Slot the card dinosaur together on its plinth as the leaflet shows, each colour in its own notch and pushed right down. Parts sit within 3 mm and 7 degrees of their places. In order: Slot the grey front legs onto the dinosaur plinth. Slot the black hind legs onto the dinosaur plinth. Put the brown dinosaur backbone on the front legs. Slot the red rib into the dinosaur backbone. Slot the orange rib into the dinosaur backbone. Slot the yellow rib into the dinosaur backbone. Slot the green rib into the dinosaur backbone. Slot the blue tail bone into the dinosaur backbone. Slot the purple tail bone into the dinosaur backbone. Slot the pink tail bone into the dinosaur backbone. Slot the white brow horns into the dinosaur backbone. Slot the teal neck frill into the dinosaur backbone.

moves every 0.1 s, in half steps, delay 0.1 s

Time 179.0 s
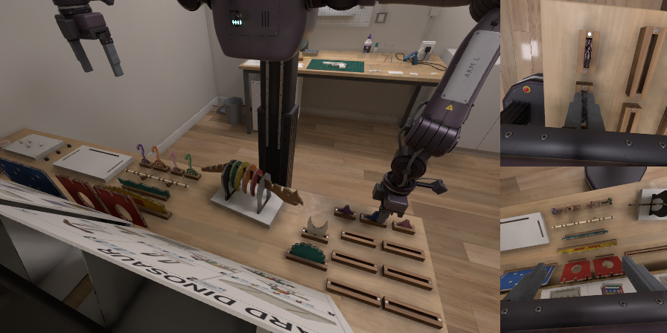C540 R402545406500600500590500457110e400455479 L591644357500600500464500407006e620511385

L497442503
L486418507500508500500
L471408512498518499500
L453416515500526500500
L438432517500534500500
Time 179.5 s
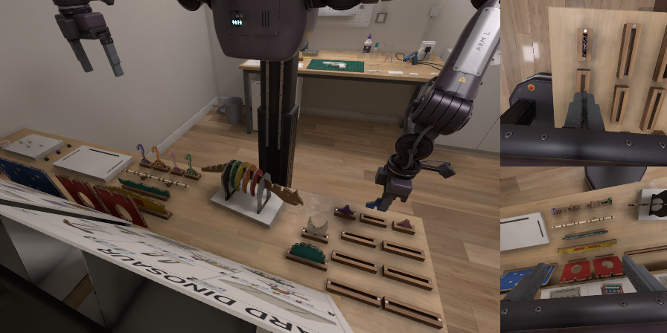C540 R403545406500600500590500457110e400455479 L588628358500600499458499409006e627506396

L429444518501538498500
L423452522503538499500
L421458523502536501500
L418462524500536500500
L417468526500536500500
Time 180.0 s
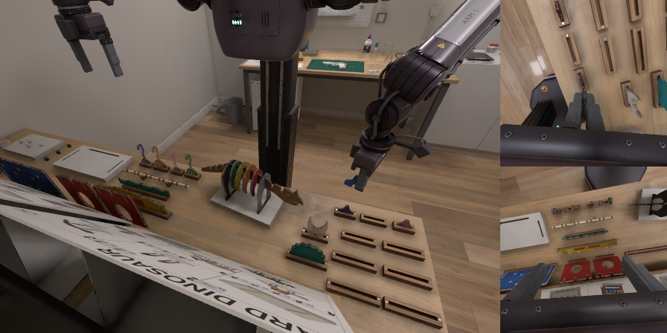C540 R402545406500600500590500457110e400455479 L568612362500600500430500428006e625506393

L416474525500536500500
L414476524500536500500
L414478524500536500500
L414480524500536500500
L414484524502536501500
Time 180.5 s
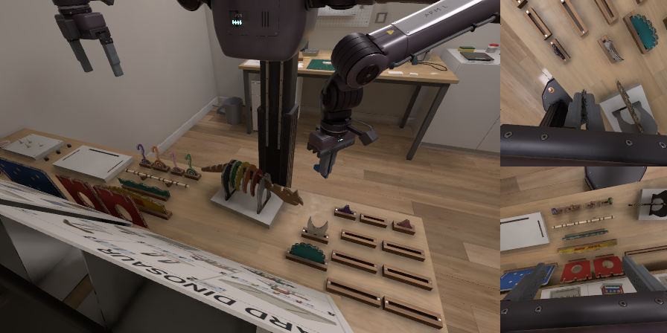C540 R402545406500600500590500457110e400455479 L545605369500600500410500457006e613509375

L413486526501536503500e412502435
L413486526499536502500e396486437
L413488526500536500500e384470440
L414490524500536500500e385472454
Re500496494 L414492524500536500500e386472467
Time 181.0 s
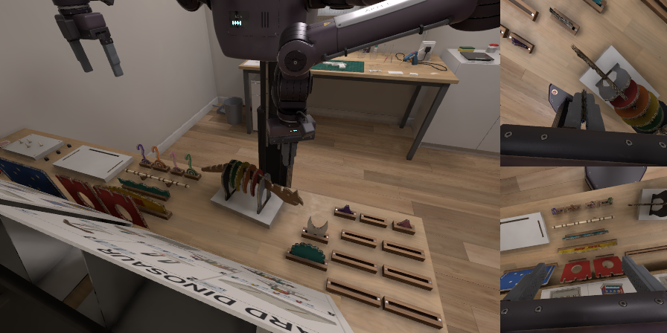C540 R402545406500600500590500457110e400455480 L520601375500600500400500490006e586507357

L413494526502536501500e390480478
L414494524501536503500e396490489
L414494524499536502500
L414498524499536502500
L416502525500536500500
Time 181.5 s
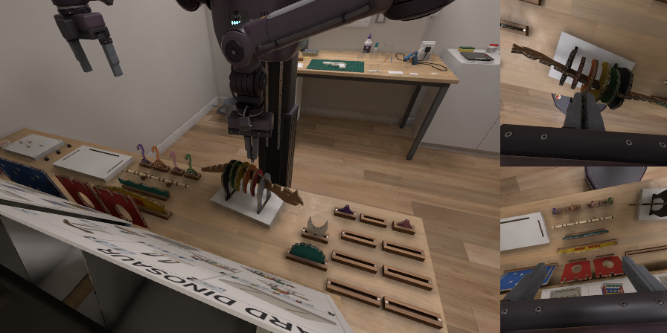C540 R402545406500600500590500457110e400455480 L496600382500600500403500525006e556502351

L418504524500530500500
L425506523499524502500
L443510517501514503500
L462512512501506503500
L482506506
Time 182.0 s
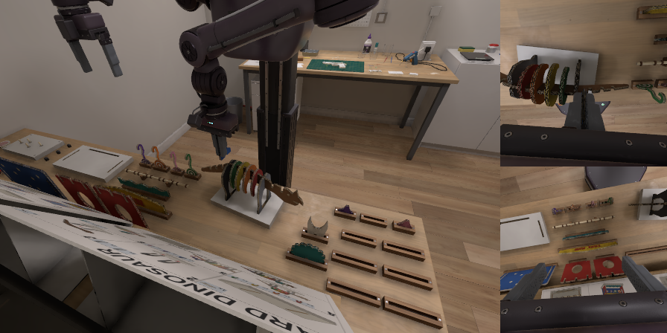C540 R402545406501600500590499457110e400455480 L474602388501600500413500549006e534504355

hold
L504500502
L504500502
hold
hold
